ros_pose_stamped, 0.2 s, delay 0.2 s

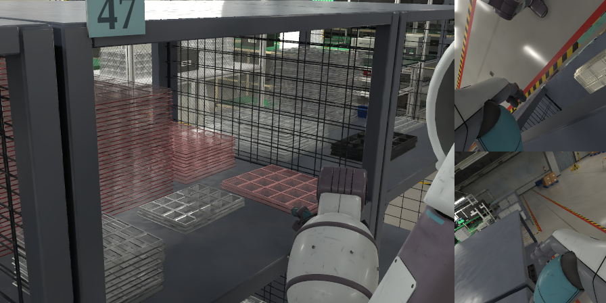R 440 -339 1434, 80 -30 -52, -40 -91 -9, 119, tips 21 -14 152, 30 130 154, 6 130 155. L 494 -124 836, 77 -49 -41, 60 34 72, 119, tips 21 27 144, 30 -143 145, 6 -143 146. Camera -20 819 1363, 61 -73 -30, -76 -65 2
right_pose: {position: {x: 0.4405, y: -0.3392, z: 1.4336}, orientation: {x: 0.849, y: -0.199, z: 0.485, w: 0.062}}
right_gripper: {position: 0.1190}
right_thumb: {thumb_x: 0.0213, thumb_y: -0.0136, thumb_z: 0.1519}
right_index: {index_x: 0.0300, index_y: 0.1296, index_z: 0.1536}
right_middle: {middle_x: 0.0057, middle_y: 0.1302, middle_z: 0.1545}
left_pose: {position: {x: 0.4940, y: -0.1237, z: 0.8358}, orientation: {x: 0.566, y: 0.620, z: 0.095, w: 0.535}}
left_gripper: {position: 0.1190}
left_thumb: {thumb_x: 0.0214, thumb_y: 0.0266, thumb_z: 0.1443}
left_index: {index_x: 0.0298, index_y: -0.1427, index_z: 0.1452}
left_middle: {middle_x: 0.0057, middle_y: -0.1433, middle_z: 0.1463}

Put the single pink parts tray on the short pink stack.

right_pose: {position: {x: 0.4405, y: -0.3394, z: 1.4337}, orientation: {x: 0.849, y: -0.198, z: 0.485, w: 0.060}}
left_pose: {position: {x: 0.5206, y: -0.2147, z: 0.8195}, orientation: {x: 0.691, y: 0.507, z: 0.198, w: 0.476}}
left_thumb: {thumb_x: 0.0215, thumb_y: 0.0275, thumb_z: 0.1439}
left_index: {index_x: 0.0298, index_y: -0.1433, index_z: 0.1459}
left_middle: {middle_x: 0.0057, middle_y: -0.1437, middle_z: 0.1464}
